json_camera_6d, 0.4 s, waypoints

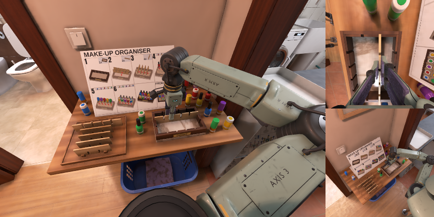R 35 30 568, 0 71 70, -19 -69 70, 4. Base. Camera 477, 0 -72 -70
{"arm": {"position": [0.035, 0.030, 0.568], "rotation": [-0.983, 0.127, -0.135, -0.185, -0.688, 0.702], "gripper": 0.004}, "base": [0.000, 0.000, 0.000]}

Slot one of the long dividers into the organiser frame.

{"arm": {"position": [0.035, 0.030, 0.568], "rotation": [-0.983, 0.127, -0.135, -0.185, -0.688, 0.702], "gripper": 0.019}, "base": [0.000, 0.000, 0.000]}
